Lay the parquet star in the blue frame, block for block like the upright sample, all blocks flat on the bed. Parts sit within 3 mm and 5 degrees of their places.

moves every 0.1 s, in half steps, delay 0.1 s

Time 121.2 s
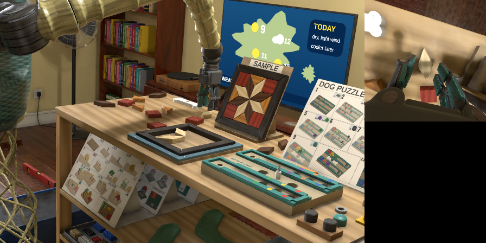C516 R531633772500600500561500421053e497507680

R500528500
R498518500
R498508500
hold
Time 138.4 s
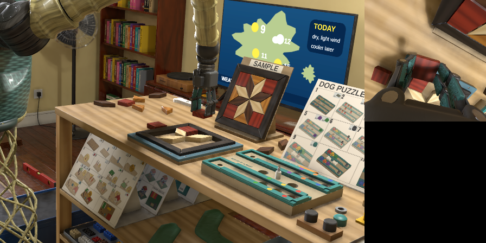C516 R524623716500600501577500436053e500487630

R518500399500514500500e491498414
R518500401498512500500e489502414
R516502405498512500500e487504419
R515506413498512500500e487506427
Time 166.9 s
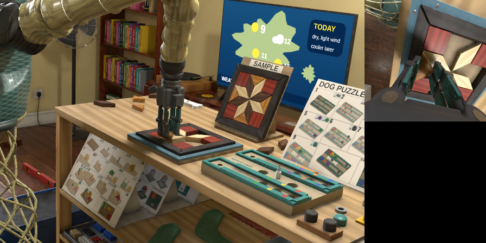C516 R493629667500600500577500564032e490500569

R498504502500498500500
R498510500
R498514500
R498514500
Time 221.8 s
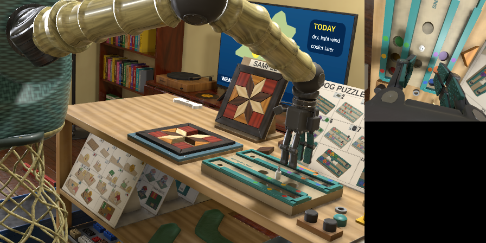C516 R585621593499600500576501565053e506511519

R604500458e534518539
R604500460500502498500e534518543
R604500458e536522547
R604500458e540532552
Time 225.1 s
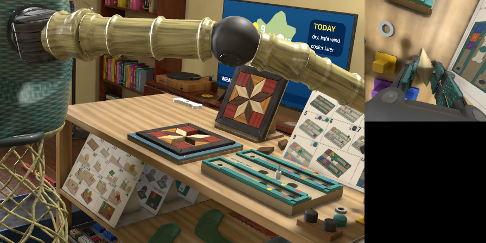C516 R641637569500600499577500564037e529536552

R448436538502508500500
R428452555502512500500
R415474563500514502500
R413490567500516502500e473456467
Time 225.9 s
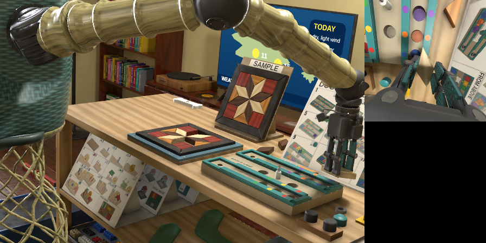C516 R612623591501600499587499550037e518514536

R411500569500514502500e488470498
R411500567500514502500e492474502
R413500567500516502500e494474506
R413500567500516502500
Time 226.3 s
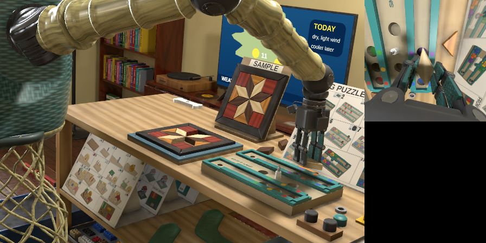C516 R593623605501600500592499540037e515507535

R413500569500516502500
R413500569500516502500e499470522
R411500567500514502500e501474524
R413500569502514500500e501472530
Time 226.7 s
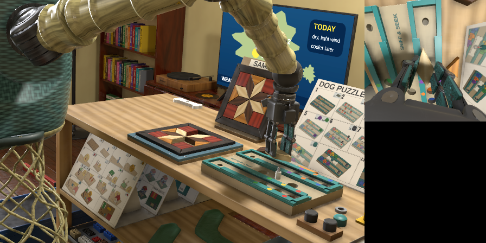C516 R575623619500600499596500528037e514500539

R413498569502516500500e502470538
R413498569500516502500e506470544
R413498567500514502500e508470550
R413500567500514500500e508470554
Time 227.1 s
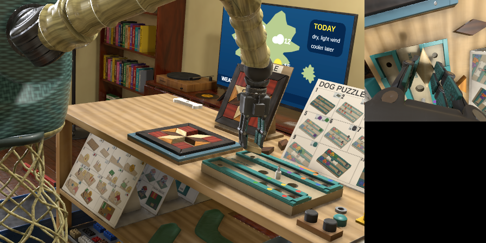C516 R556623634501600500599500517037e515493547

R413500567502516500500
R413500569502516502500
R413500569500514502500e505472570
R415500565500514500500e503472572
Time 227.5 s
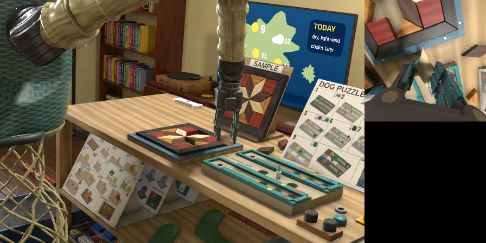C516 R537623648500600500600500506037e516486561

R419502563502514500500e503476574
R424504559502514502500e503482574
R436512549500512502500e505490568
R448518540500508500500e506496560
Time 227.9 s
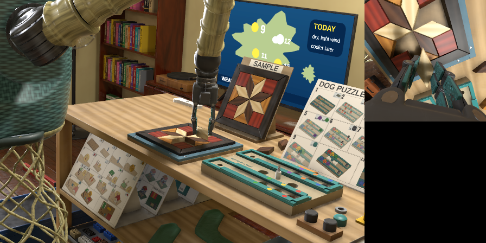C516 R519624662500600500600500495037e517480578

R469522525
R484524511502502502500
R496514504502502502500
hold
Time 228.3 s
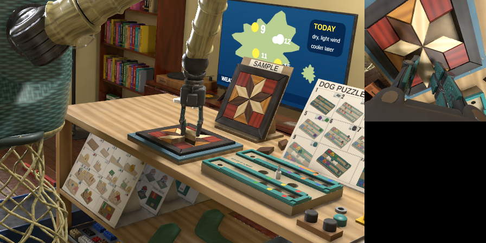C516 R512628668500600500600500491037e518481588

hold
hold
R498506498
R498512494
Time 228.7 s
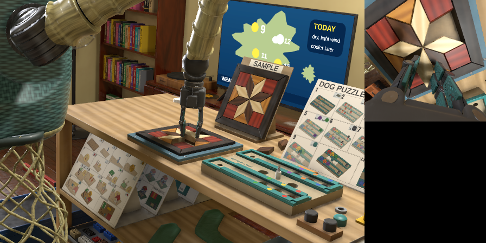C516 R512629668500600500600500490037e518481588

R498514496
R500514500
R500512502
R500510500
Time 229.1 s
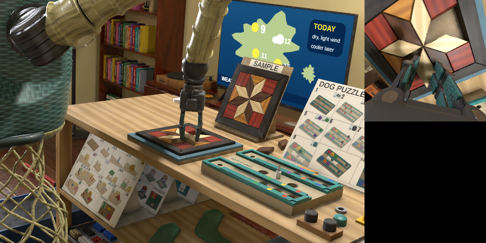C516 R511632667500600500600500490037e519483589

R500506500
hold
hold
R500500500500500498511
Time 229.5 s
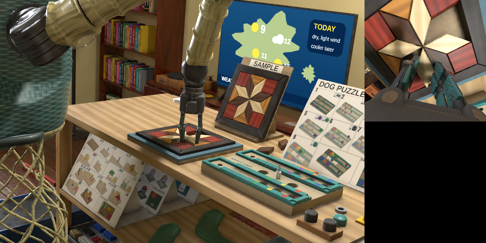C516 R512634667500600500600500490037e520483590

hold
hold
hold
R500496500
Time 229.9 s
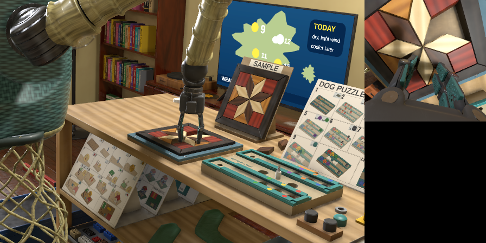C516 R512634667500600500600500490048e520483591

R500486500
R506476496500498500500e495494476
R533472485500492502500e498500452
R561472472500486502500e499508434
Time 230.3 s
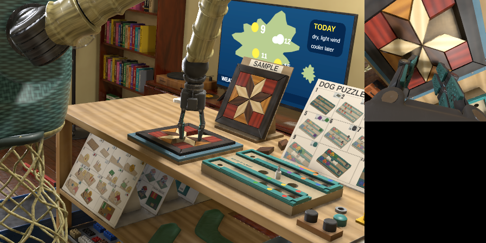C516 R513630666500600500600500492048e519482588

R582482461500480500500e501518426
R592490456500476500500e503528426
R596496456498476500500e505532434
R596498456498476500500e504534442
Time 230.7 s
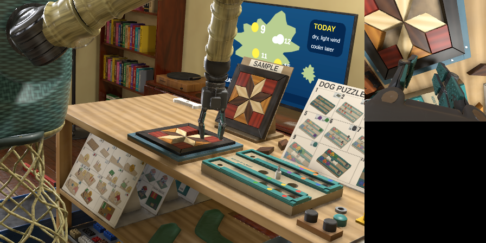C516 R531627658500600500600500507048e519485573

R598500456500476498500e504536448
R596500456500476498500e504532454
R598500456500476498500e504534460
R596498456498476498500e503532466
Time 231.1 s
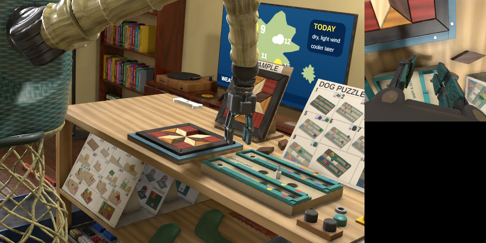C516 R553627648500600500597500525048e520493560

R596498456498476498500e505534470
R598498456500476498500
R598500456500476500500
R596500458500476500500
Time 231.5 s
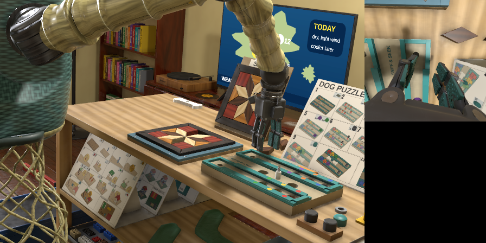C516 R574627638500600500591500542048e521501553

R592500460500478498500e508534490
R586502461500478498500e510534494
R573506465498480498500e512532502
R563510472498484498500
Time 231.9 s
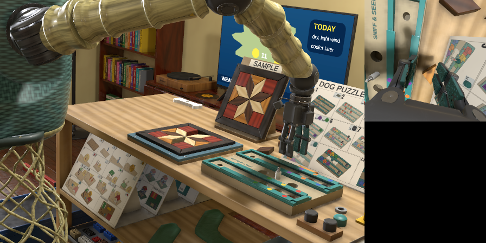C516 R593627629499600500582501557048e523508552

R541516484500490498500
R520518493
R506512496
hold
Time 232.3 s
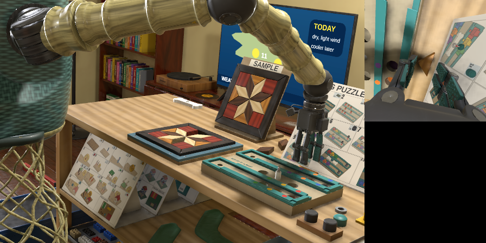C516 R601631625500600500578500562048e525514553

hold
hold
R498506502500498500493
R498516502500496500500
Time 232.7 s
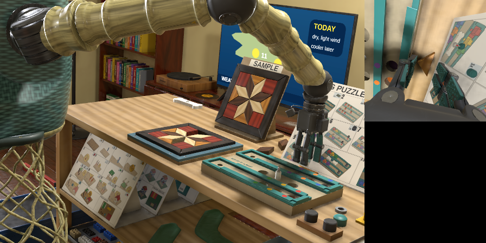C516 R601631625500600500578500562048e525514553

R498526500500496500500
R498530500500496498500
R500526502
R498518502
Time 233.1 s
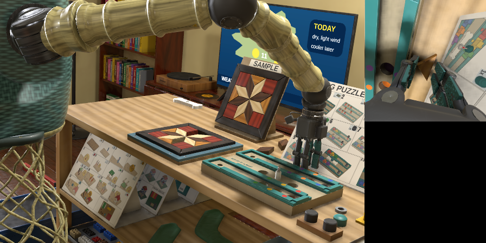C516 R601637625500600500576500565041e526516554

R498508502
R498502502
hold
R500500500500500500460
R500500500500500500460
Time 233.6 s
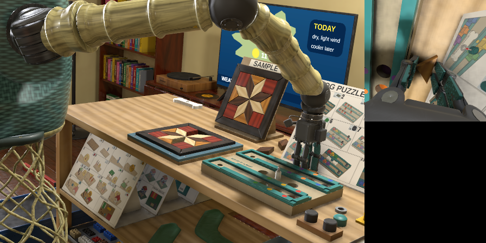C516 R601639625501600500576499565041e527517555

R500498502500500500460
R498498502
R498492502
R498480500e496496492
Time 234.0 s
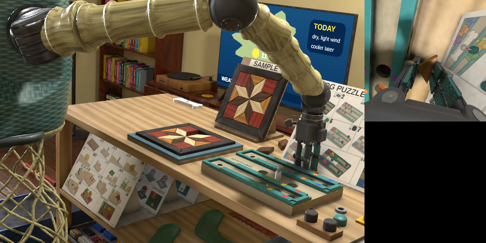C516 R601639625500600500576500565032e527517555

R494460506e492484490
R481440515e488470490
R463434531e486460493
R438446550e488458504
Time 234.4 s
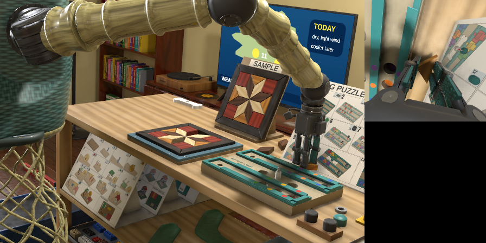C516 R600631627501600500576499565032e525513553

R423466563e493462516
R419486569498500502500e497470522
R417496571e501474530
R417500571e503476534
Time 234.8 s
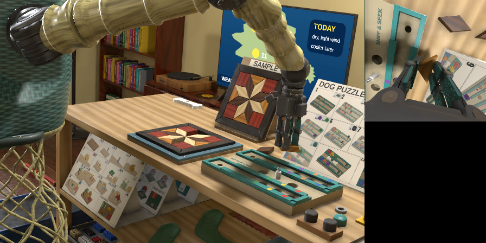C516 R585623639501600500576499565032e523505555

R417500571e502476538
R415500571e502476542
R417500571e502478546
R417498571e502478548
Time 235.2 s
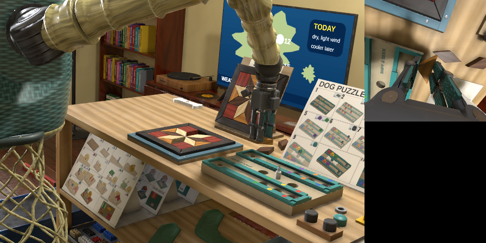C516 R567623654501600499576500565032e524499563

R417500571e504482554
R417500569e502480558
R417500569e502480562
R417500571e499480566
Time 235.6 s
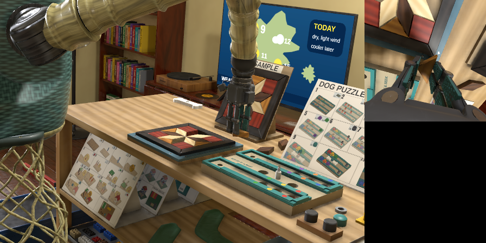C516 R549623669500600499576500565032e524494576

R421502569e499484566
R423504563500502500500e497488566
R434508555
R444514548
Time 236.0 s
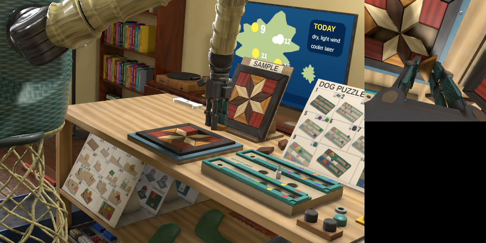C516 R532624684501600499577500564032e524490591

R461520534
R477524519
R490518506
R498508500
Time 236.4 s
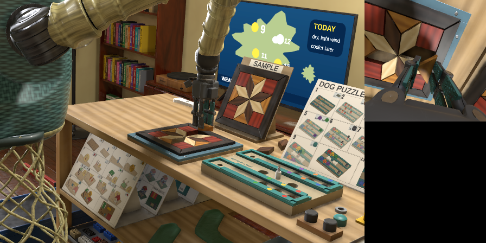C516 R523628691500600499577500564032e523490602

hold
hold
hold
R500506500
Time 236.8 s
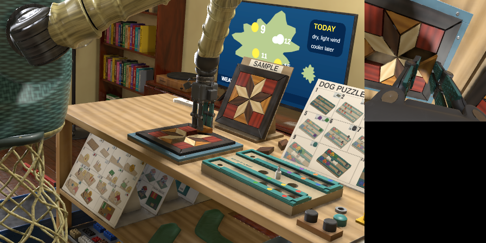C516 R522629691500600499577500564032e524491602

R502512500e506510500
R502514500e508514498
R502514500
R500514500
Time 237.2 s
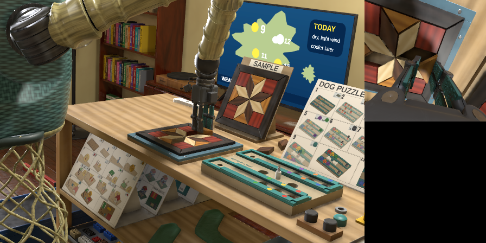C516 R523632691500600499577500564032e525493602

R498512502
hold
hold
hold
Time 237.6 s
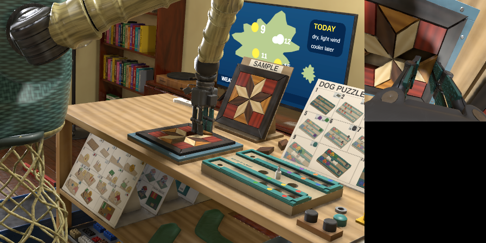C516 R523634691500600499577500564032e525494603

hold
R500500500
hold
R500500498
R500500498
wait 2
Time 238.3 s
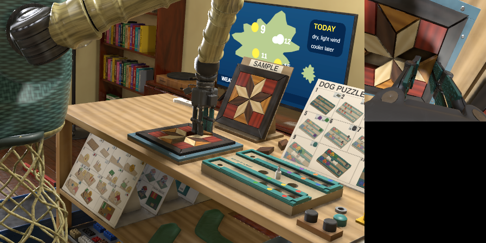C516 R523634691500600499577500564032e525494603

R500500500500500500512
hold
hold
hold
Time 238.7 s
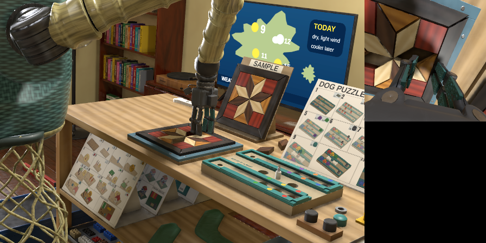C516 R523634691500600499577500564044e525494603

R500492502
R500482500
R510472494500508500509
R529470487500520500500
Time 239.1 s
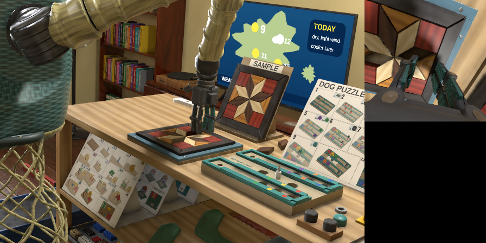C516 R523632691500600499577500564044e525493602

R545476482500528500500
R553488478500534500500e501500468
R557494478500536500500
R557498476500536500500
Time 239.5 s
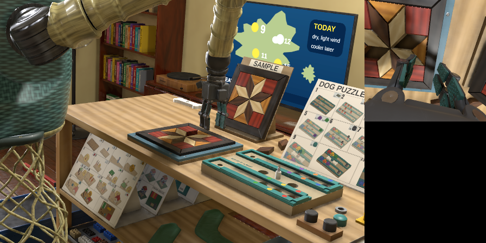C516 R533627687500600500589500545053e524491597

R557498476500536500500
R557498476500536498500
R557498476500536498500e501502482
R557500476500536498500e503508482
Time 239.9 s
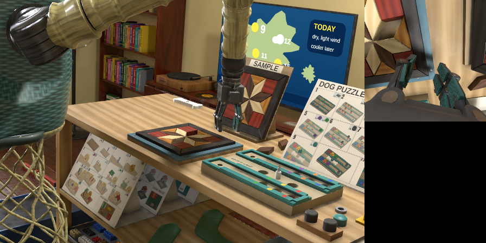C516 R546627682500600500598500519053e524491593

R557500476500536500500
R557500476500536500500
R557498478500538498500
R557498476500536498500
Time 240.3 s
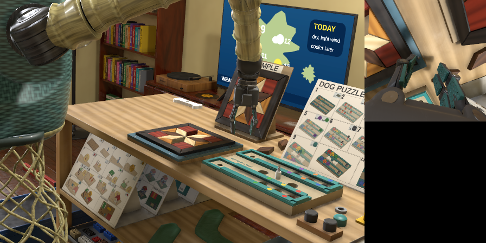C516 R557627677500600500600500495053e525493589

R555498478500534500500
R553502476500534500500e506514490
R549506480500532498500
R543508482500528498500
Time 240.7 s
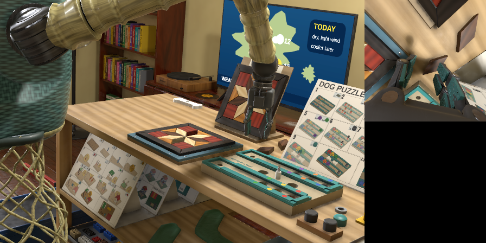C516 R570627671500600500594500466053e526495588

R530512489500520500500
R516518495500512500500
R508518496
hold
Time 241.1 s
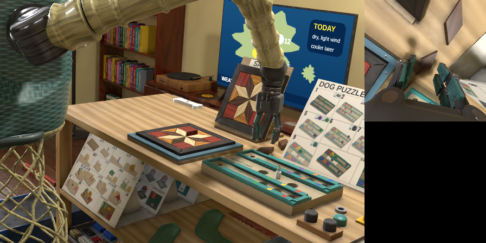C516 R576631669500600500589500454053e527498588

hold
hold
hold
hold
R498500502
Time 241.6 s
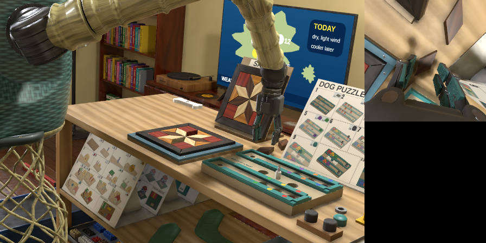C516 R576631669500600500589500454053e527498588

R498498502
hold
hold
hold
R500508500500502500500
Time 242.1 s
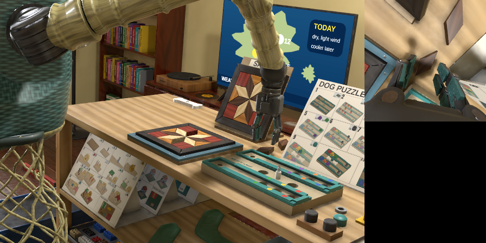C516 R576631669500600500589500454053e527498589

R500516500
R500526500500502500500
R500530500
R500526500e508518504
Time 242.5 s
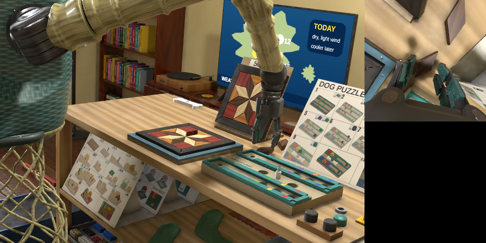C516 R576634669500600500588500453053e528500590

R500518500e506514502
R500510500e502506502
Re500502500
hold
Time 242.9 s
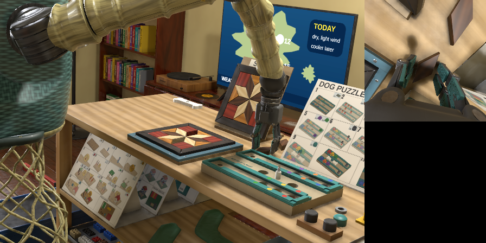C516 R576639669500600500588500452053e529503591

hold
R500500500500500500460
R500500500500500500460
R498500500500500500460
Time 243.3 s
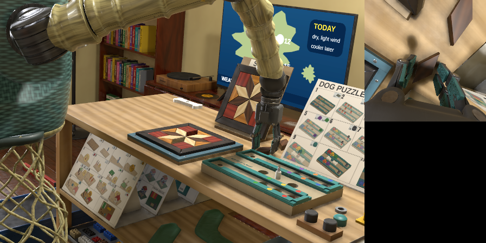C516 R576639669500600500588500452052e529503591

R498500500500500500462
R500498500
R500488502
R498472502
